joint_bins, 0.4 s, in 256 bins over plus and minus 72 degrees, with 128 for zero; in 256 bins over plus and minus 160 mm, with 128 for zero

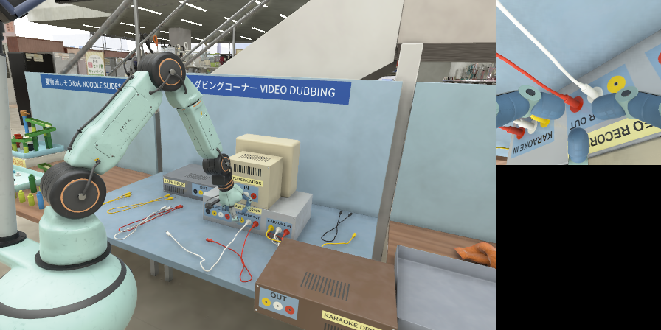R joints 20 30 118 -20 0 -21, 490 -197 99, 39 -18 -90, 87 38 30, 26, tips 0 -21 132, 18 11 132, -18 10 132. Torso joints 295. Base. Camera -439 -661 622, 86 41 -29, 44 -90 4

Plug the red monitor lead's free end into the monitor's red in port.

123 126 131 133 139 81 46 128 128 128 128 128 128 128 128 128 128 128 128 128
